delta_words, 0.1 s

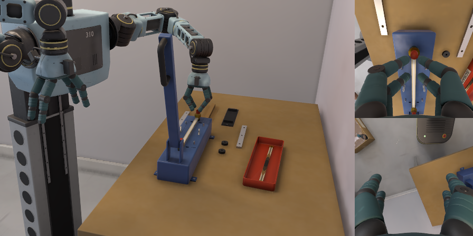R -269 336 854, 0 100 0, 57 0 82, 112, tips 19 -66 131, 19 66 131, -19 66 131, -19 -66 131. L 90 509 1349, -2 100 -7, 96 0 -27, 14, tips 19 14 131, 19 -15 130, -19 -14 131, -19 15 131. Base. Camera 640, 1 38 92, 100 -3 0

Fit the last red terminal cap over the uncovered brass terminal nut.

R right 0 L right 0 close 7t500496500i500503500m500505500r500496500
